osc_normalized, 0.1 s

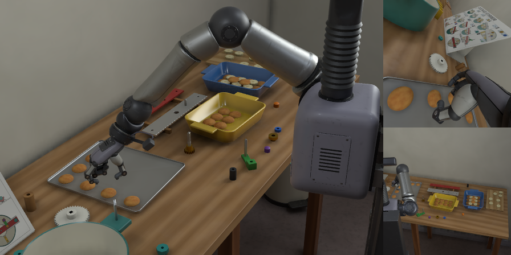R 572 31 44, 0 0 -100, 77 63 0, 25, tips 14 14 91, 14 65 91, 6 37 62, -8 34 56. Base. Camera 17 1021 822, 27 -83 -49, -95 -30 -3

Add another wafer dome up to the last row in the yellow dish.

[-0.006, -0.003, -0.003, -0.002, 0.007, 0.000, 0.39, 0.000, 0.000, 0.000, 0.000, 0.000, 0.000, 0.000, 0.000, 0.000, 0.000, 0.000, 0.000, 0.000, 0.000, 0.000]
